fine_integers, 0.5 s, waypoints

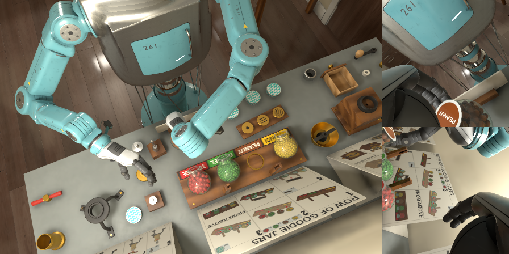R 510 -220 1043, 64 3 -77, 51 73 45, 87, tips 15 -4 124, 21 97 126, 4 98 125. L 414 -52 1017, 3 0 -100, 98 20 3, 42, tips 15 -17 124, 21 -74 125, 4 -74 125. Base. Camera 714 -87 1853, -34 8 -94, 37 93 -6
50982,-22031,104256,9000,23114,3616,8665,1508,-431,12420,2145,9701,12563,418,9768,12523,41431,-5208,101681,19748,24086,286,4209,1540,-1712,12433,2122,-7422,12542,401,-7419,12549,0,0,0

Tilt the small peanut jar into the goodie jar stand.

50985,-22006,104226,8878,23167,3607,8653,1480,-354,12424,2142,9721,12559,419,9788,12522,41768,-4735,108649,19438,24148,545,2750,1739,-4358,11760,2032,-5587,12122,464,-6295,12237,-48,29,1
